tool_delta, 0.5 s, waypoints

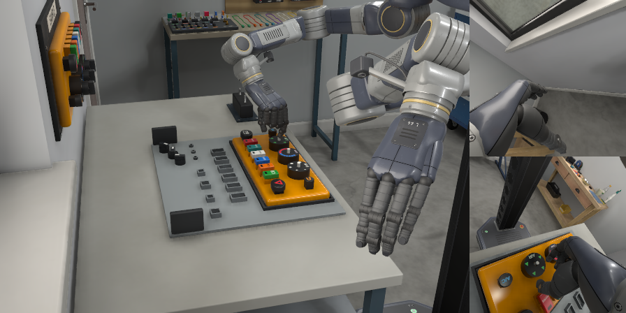R 95 589 1340, 0 100 0, 73 0 -68, 25, tips 15 19 124, 15 74 126, 6 44 74, -10 40 66, -21 39 59. L 192 391 599, 0 100 0, 58 0 82, 96, tips 15 12 123, 21 -106 124, 4 -106 125, -13 -107 122, -28 -104 102. Base. Camera 673, 0 45 90, 100 1 0

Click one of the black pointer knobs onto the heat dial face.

R387414497499500562494t500504500i500497499m499499500r500500500l500500500 L501499500 B500500500
